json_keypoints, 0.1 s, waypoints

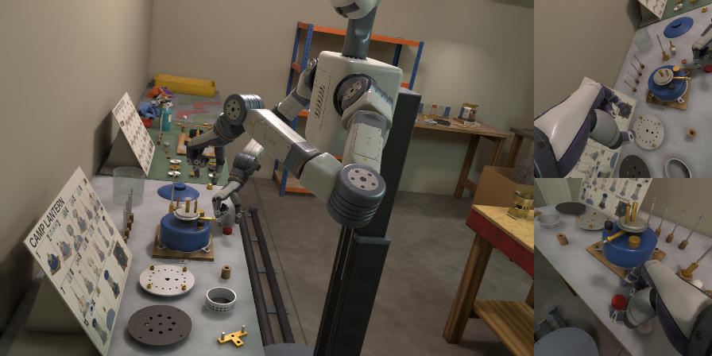R 333 -94 863, -20 46 -86, 91 41 0, 31, tips 15 15 124, 15 78 126, 6 44 74, -10 40 66, -22 39 60. L 444 216 1132, 0 0 -100, -70 71 0, 28, tips 15 -17 125, 15 -76 125, 6 -44 74, -10 -40 66, -22 -39 60. Base. Camera 513 1325 1538, -19 -92 -33, -98 14 15
{"right": {"points": [357.5, -149.1, 966.4, 309.8, -104.3, 862.6, 356.3, -83.7, 862.7], "thumb": [14.9, 15.2, 124.2], "index": [15.2, 78.4, 125.7], "middle": [6.0, 43.8, 74.3], "ring": [-10.1, 40.1, 65.9], "little": [-21.7, 38.9, 60.0]}, "left": {"points": [444.2, 215.6, 1252.4, 427.7, 232.7, 1132.4, 461.2, 198.8, 1132.5], "thumb": [14.7, -17.5, 124.8], "index": [15.2, -76.5, 125.4], "middle": [6.1, -43.9, 74.4], "ring": [-10.0, -40.1, 66.0], "little": [-21.6, -38.9, 59.7]}, "base": [0.0, 0.0, 0.000]}

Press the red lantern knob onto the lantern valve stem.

{"right": {"points": [357.6, -148.9, 939.1, 310.1, -104.5, 835.2, 355.9, -83.9, 835.2], "thumb": [15.0, 15.7, 125.0], "index": [15.2, 78.5, 125.7], "middle": [5.9, 43.9, 73.7], "ring": [-10.2, 40.4, 65.9], "little": [-21.6, 38.5, 60.0]}, "left": {"points": [444.0, 213.5, 1252.4, 428.3, 231.3, 1132.4, 461.3, 197.5, 1132.4], "thumb": [14.8, -17.3, 124.8], "index": [15.1, -76.7, 125.3], "middle": [6.1, -44.0, 74.0], "ring": [-10.0, -40.2, 66.1], "little": [-21.4, -38.9, 59.7]}, "base": [0.0, 0.2, 0.000]}
